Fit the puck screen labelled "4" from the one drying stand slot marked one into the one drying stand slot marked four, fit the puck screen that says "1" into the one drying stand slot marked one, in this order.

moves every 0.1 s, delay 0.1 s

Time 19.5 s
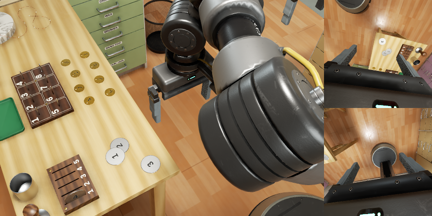C554 R594645429500600500587500550110e659565428 L512645354500600500413500450110e526568293

hold
R500503500 L500502500
R500509500e500509500 L500509500e500509500
R500519500e500518500 L500519500e499519500
R500526500e500525501 L500527500e499526500
R500529500e500527502 L500529500e498527500
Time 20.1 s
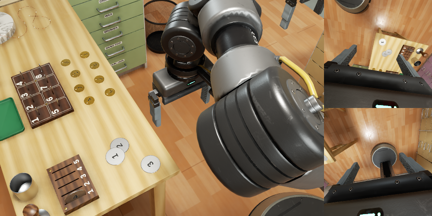C554 R594651429500600500587500550110e659570428 L512651354500600500413500450110e526574293

R500527500e500526502 L500527500e499526500
R501522500e501524499 L501522500e501524500
R501513500e501518497 L501513500e503517500
Re501509497
hold
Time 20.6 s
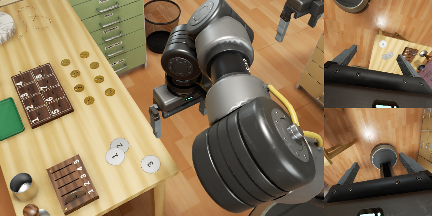C554 R594660429500600500587500550110e659579428 L512660354500600500413500450110e526583293

L500500500
R500501500
hold
L500501500500502500460
L498501499498508501460
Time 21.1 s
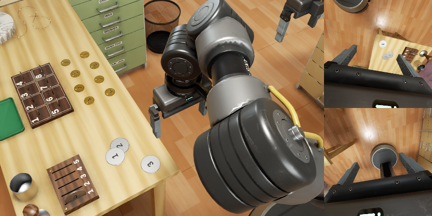C554 R594660429500600500587500550110e659580428 L512660354500600500413500450110e526583293

L494504498496515501460
L485508496494522501460
L476514493494526501460
L465520489494527502460
L458525487494528502500
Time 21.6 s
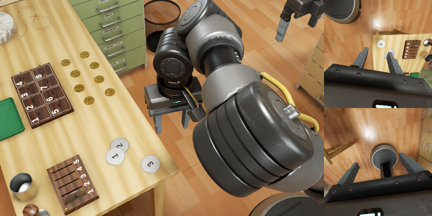C554 R594660430500600500587500550110e659580428 L505663352498600493402496478044e526582297

L452529485493527502500
L449531485493527502500
L449531484494525503500
L449531484495524503500
L448531484495524503500
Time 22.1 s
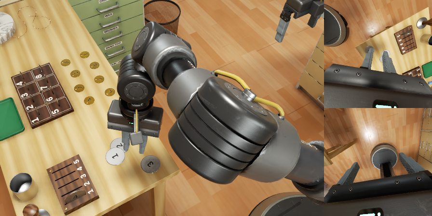C554 R594660430500600500587500550110e659580428 L483677346490599486403494521026e520588304

L448532484494524502500
L449533485494525502500
L450534485494525503500
L452533486494527503500
L456531486494527503500
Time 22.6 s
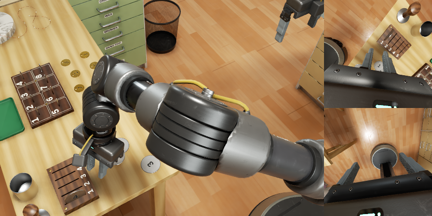C554 R594660430500600500587500550110e659580428 L459692339481597482419495558026e512597310

L464527489494527503500
L473522493495525503500
L483517496496520502500
L491511498497513501500
L497506499498507501500
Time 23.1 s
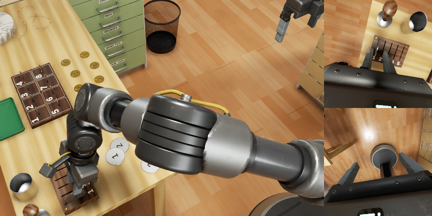C554 R594660429500600500587500550110e659580428 L445704335472594483447500585026e507605313

L499502500
hold
hold
L499506499
L499512498
L498520497
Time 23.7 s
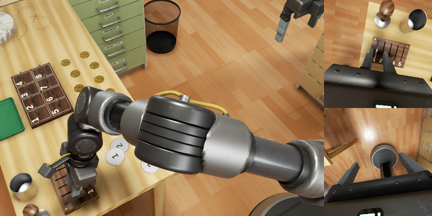C554 R594660429500600500587500550110e659580428 L444706334470594483451500587026e506607314

L498522497
L499521498
L500515499
L500508500
L500503500
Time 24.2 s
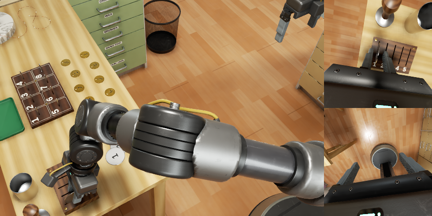C554 R594660429500600500587500550110e659580428 L443715333471594483450500587026e503612314

hold
L500500500500500500474
hold
hold
hold
L501499500
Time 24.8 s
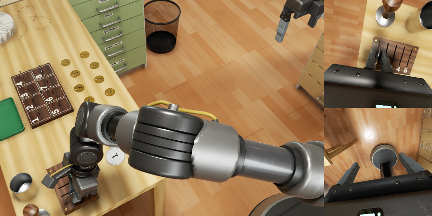C554 R594660429500600500587500550110e659580428 L443715333471594483450500587008e503612314

hold
hold
hold
L500492500
L500484501
L498477504
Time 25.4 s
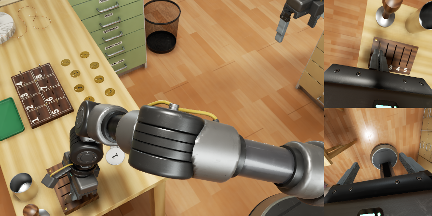C554 R594660429500600500587500550110e659580428 L443714333470594483450500587001e503612314

L495477509
L487482521
L482490532
L480498536
L482503533
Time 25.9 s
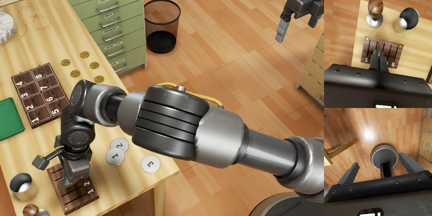C554 R594660429500600500587500550110e659580428 L439706342471594483450500587001e505609321

L487506523
L492507514
L496505506
hold
hold
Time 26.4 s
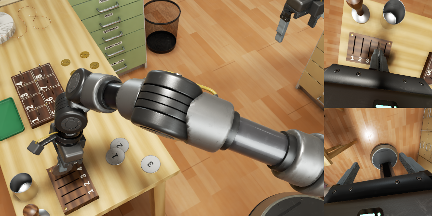C554 R594660429500600500587500550110e659580428 L434708350471594483450501587001e504615333

hold
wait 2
L499503499
L498505499
L498507499
L499507499
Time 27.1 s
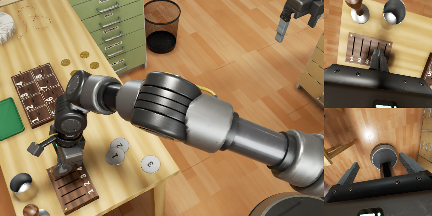C554 R594660429500600500587500550110e659580428 L433710350471594483450500587001e503615333

L500507499
L501507500
hold
hold
hold
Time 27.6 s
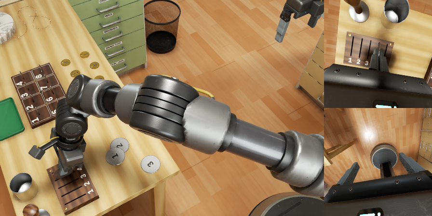C554 R594660429500600500587500550110e659580428 L433713350471594483450500587001e503617333

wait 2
L500503500
L500506500
L500507500
L500505500501500500521
hold
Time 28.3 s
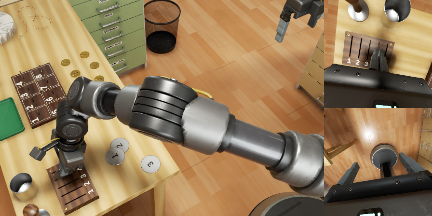C554 R594660429500600500587500550110e659580428 L433714350471594483450500587001e502619333

hold
hold
hold
hold
hold
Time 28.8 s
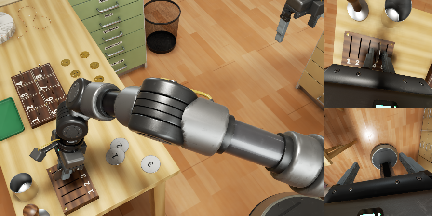C554 R594660429500600500587500550110e659580428 L433715350471594484450500587022e502619333

L500490500
L500481500500499500500
L501474501500497501500
L502475501502494503540
L504482502505488506540
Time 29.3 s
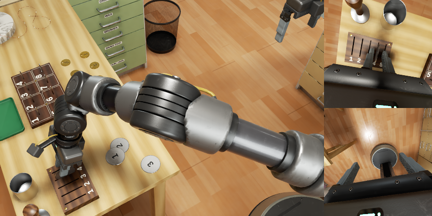C554 R594660429500600500587500550110e659580428 L433708350470594483448499586022e503616332

L506490503509480509540
L511496506514473511539
L515497509518469513500
L520499512520468512500
L522500513522467512500
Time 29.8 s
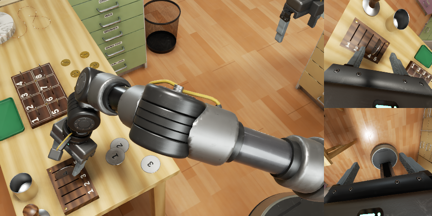C554 R594660429500600500587500550110e659580428 L438704352460591489423474558068e504611323

L524502515524468510500
L525503516525469509500
L526505516526469507500
L527506516527470505500
L526508515528471503500
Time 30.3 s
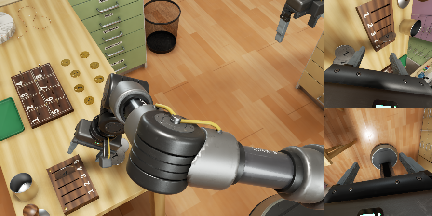C554 R594660429500600500587500550110e659580428 L449706359450587501413450499068e503613311

L525508515530472502500
L523508514530473500500
L521509513531474498500
L518510511531475496500
L516510510530476495500
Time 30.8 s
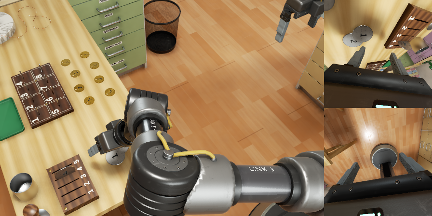C554 R594660429500600500587500550110e659580428 L460709366445582518428464441068e501620301

L512509507528479494500
L508508505524482493500
L504506502518487494500
L503505502512492496500
hold
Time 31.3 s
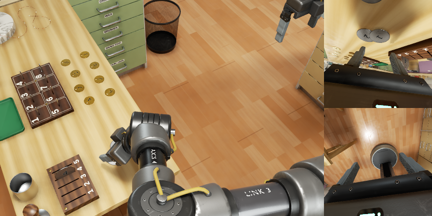C554 R594660429500600500587500550110e659580428 L464713368445577532448499414068e500632290

hold
L500500500500500500500
hold
hold
L500505500
L500510501
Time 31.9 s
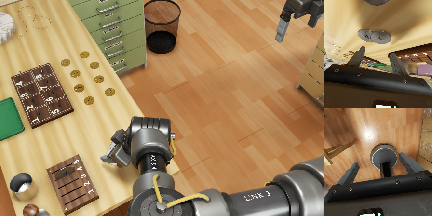C554 R594660429500600500587500550110e659580428 L465714369445576534450503413068e501635288

L500515501
L500517501
L500516500
L500513500
L500509500
